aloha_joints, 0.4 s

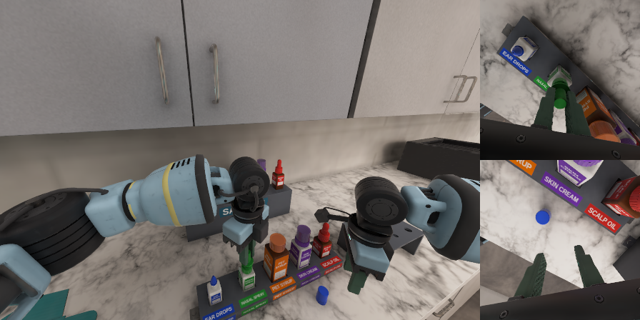R joints 130 54 -101 114 99 -88 -8, 454 -259 92, 0 0 -100, 92 -39 0, 42. L joints 120 9 -84 86 -85 96 -51, 484 -17 123, 0 -1 -100, 78 -62 1, 16. Torso joints 424. Base. Camera 198 0 473, 94 0 -34, 0 -100 0
[2.101, 0.161, -1.472, 1.509, -1.483, 1.683, -0.887, 0.14, 2.268, 0.951, -1.762, 1.992, 1.722, -1.534, -0.146, 0.38, 0.424, 0.000, 0.000, 0.000]

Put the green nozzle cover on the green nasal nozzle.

[2.094, 0.165, -1.478, 1.513, -1.491, 1.675, -0.887, 0.31, 2.267, 0.949, -1.762, 1.989, 1.722, -1.534, -0.147, 0.38, 0.423, 0.000, 0.000, 0.000]
